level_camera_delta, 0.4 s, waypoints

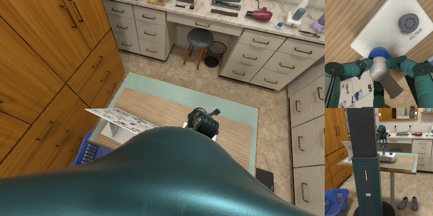R 156 690 237, 1 100 0, -11 0 -99, 26, tips 0 -20 151, 19 11 151, -19 11 151. Base. Head 9 63. Camera 894, 0 89 46, 100 0 0

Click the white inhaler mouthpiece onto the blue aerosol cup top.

R500510500499500500485t500522488i471485482m529483480 B500500500
